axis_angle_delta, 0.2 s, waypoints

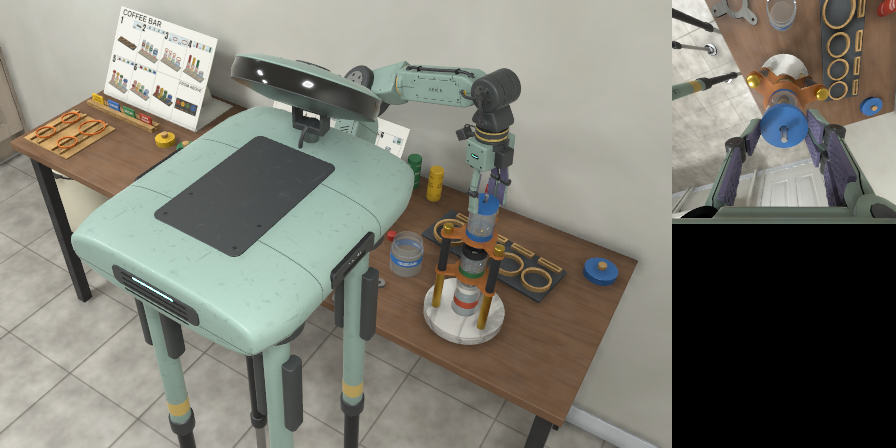R 440 -238 357, -3 -10 -99, 94 -34 1, 55. Base. Camera -654 -571 1253, 63 40 -66, 55 -84 2

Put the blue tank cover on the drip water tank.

position: 0.0 0.0 0.0; rotation: -0.78 0.62 0.06 0.8; gripper: 6.8
base: 0.0 0.1 0.0
